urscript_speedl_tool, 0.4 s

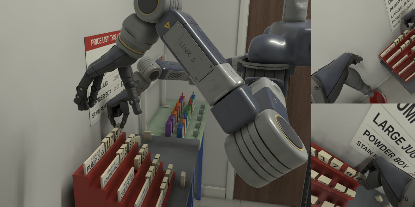R -137 404 1047, 0 100 -2, -97 0 23, 3, tips 15 33 124, 16 58 126, 7 45 64, -10 42 57, -22 41 52. L -93 199 627, 0 100 0, 92 0 -39, 96, tips 15 12 123, 21 -106 124, 4 -106 125, -13 -107 122, -28 -104 102. Base. Camera 610, 0 30 96, 100 0 0

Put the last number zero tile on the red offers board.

speedl(in_tool([0.001, -0.002, 0.006, -0.01, -0.01, -0.01]), a=5) # right
rq_move(255) # right
set_thumb([0.000, 0.000, 0.000]) # right
set_index([0.000, 0.000, 0.000]) # right
set_middle([0.000, 0.000, 0.000]) # right
set_ring([0.000, 0.000, 0.000]) # right
set_little([0.000, 0.000, 0.000]) # right
speedl(in_tool([0.001, 0.000, -0.001, 0.00, 0.00, 0.00]), a=5) # left
rq_move(0) # left
set_thumb([0.000, 0.000, 0.000]) # left
set_index([0.000, 0.000, 0.000]) # left
set_middle([0.000, 0.000, 0.000]) # left
set_ring([0.000, 0.000, 0.000]) # left
set_little([0.000, 0.000, 0.000]) # left
set_base([0.000, 0.000, 0.000])
